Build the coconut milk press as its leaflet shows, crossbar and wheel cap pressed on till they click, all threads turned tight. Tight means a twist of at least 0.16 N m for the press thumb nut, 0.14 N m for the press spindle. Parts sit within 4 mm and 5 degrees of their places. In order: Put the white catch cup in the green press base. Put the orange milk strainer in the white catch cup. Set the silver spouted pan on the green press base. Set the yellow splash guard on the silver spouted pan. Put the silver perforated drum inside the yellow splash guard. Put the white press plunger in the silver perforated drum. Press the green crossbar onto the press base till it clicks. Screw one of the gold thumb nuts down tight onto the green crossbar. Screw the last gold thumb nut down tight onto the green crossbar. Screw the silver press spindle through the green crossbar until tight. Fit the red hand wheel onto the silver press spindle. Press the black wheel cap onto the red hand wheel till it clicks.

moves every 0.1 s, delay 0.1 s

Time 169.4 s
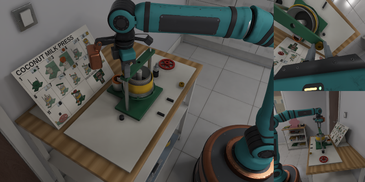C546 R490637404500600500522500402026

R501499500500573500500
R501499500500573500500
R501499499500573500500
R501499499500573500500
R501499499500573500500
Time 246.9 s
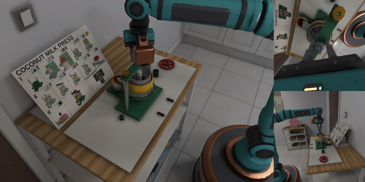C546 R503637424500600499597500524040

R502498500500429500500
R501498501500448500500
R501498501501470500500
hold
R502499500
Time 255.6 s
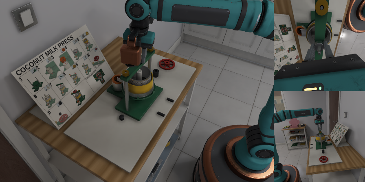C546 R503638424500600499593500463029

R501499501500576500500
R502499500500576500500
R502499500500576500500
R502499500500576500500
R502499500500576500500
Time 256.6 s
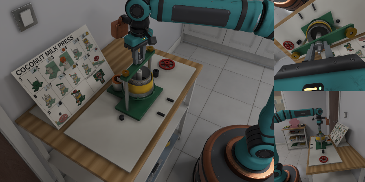C546 R503638424500600501422500437029

R502499500500576500500
R502499499500576500500
R502499499500576500500
R502499499500575500500
R502499499500575500500
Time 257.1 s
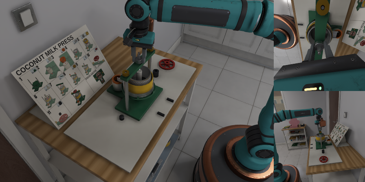C546 R503638424500600501407500536029

R501499499500575500500
R501499499500576500500
R501499499500564500500
R501499499500541500500
hold
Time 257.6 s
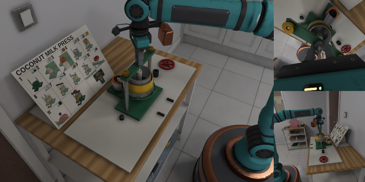C546 R503638424501600500482500598029

R501499500500506500500
hold
hold
hold
R501499500500477500511
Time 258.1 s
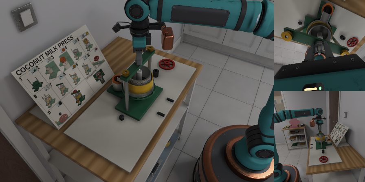C546 R503638424501600500499500600029

R501499500500455500500
R501499500500436500500
R501498500500429500500
R502498500500428501500
R502498500500427501500
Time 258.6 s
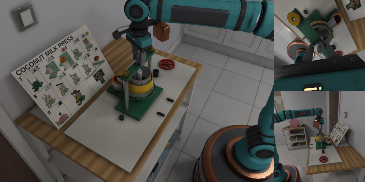C546 R503638424501600500438500578040

R502498500500427501500
R501498500500427501500
R501498500500427500500
R501498500500427500500
R502498500500427500500
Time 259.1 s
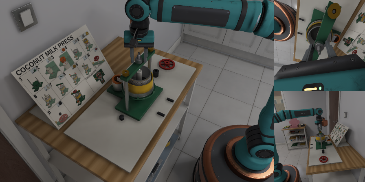C546 R503638424500600500401500490040

R502498500500427501500
R502499500500428501500
R501499500500428501500
R501499500500427500500
R501498500500431500500
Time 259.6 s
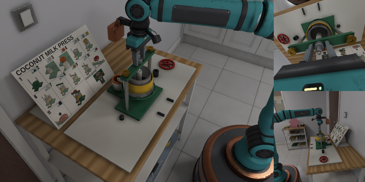C546 R503638424500600500455500411040

R502498500500449500500
hold
hold
hold
hold
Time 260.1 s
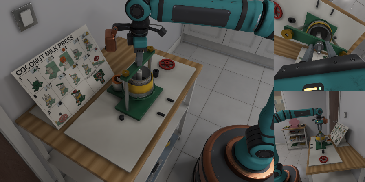C546 R503638424500600500508500400040

hold
R501499500499500500460
hold
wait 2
R501499500500512500500
R501499500500533500500
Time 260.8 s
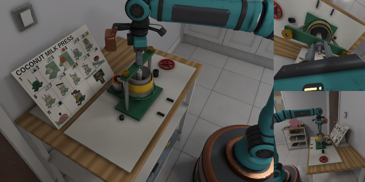C546 R503638424500600500508500400029

R501499500500554500500
R501499500500567500500
R500499500500572500500
R500499500500573500500
R500499500500573500500
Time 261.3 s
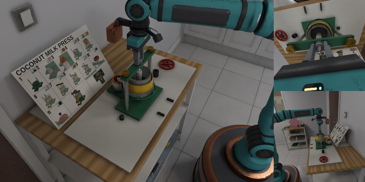C546 R503638424500600500446500416029

R500499501500573500500
R500499501500573500500
R500499501500573500500
R500499501500574500500
R500499501500574500500
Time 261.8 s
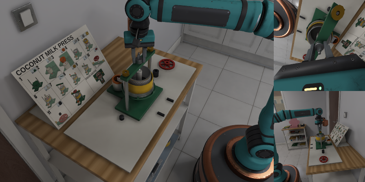C546 R503638424500600500400500500029

R501499502500574500500
R501499502500573500500
R501499502500572500500
R501499502500558500500
R501499502500539500500
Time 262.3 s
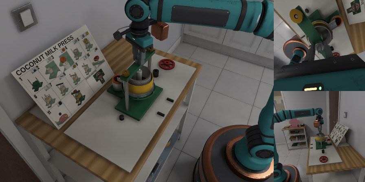C546 R503638424500600500446500584029

R501499502500522500500
R501499502500512500500
hold
hold
hold
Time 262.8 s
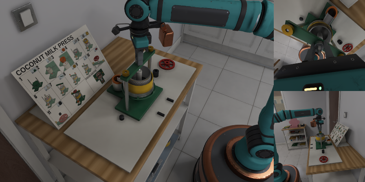C546 R503638424501600500479500598029

hold
R501499502501502500521
hold
hold
hold
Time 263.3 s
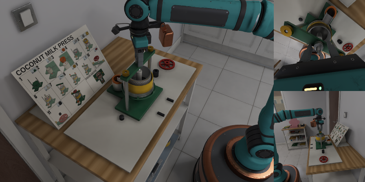C546 R503639425501600500481500598050

R501495500
R501488500
R501477500
R502462500
R507456507500495500500
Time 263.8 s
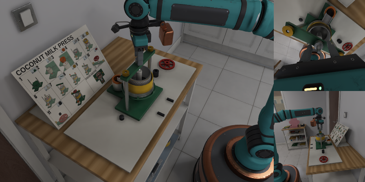C546 R503636425501600501482499598050

R516464524500484500500
R527482541499471500500
R534501553499463501500
R537515556500459501500
R537525555500458501500
